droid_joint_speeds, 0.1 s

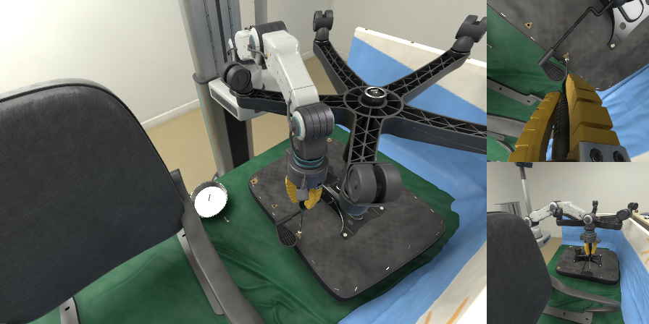R joints 20 61 48 67 -164, 613 -205 1007, 7 -3 -100, 59 81 2, 16. Torso joints 574. Camera 837 -494 1549, -59 33 -74, 56 82 -9

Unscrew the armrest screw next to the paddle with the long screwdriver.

[0.00, -0.07, 0.00, 0.08, 0.59, 0.96, 0.000]
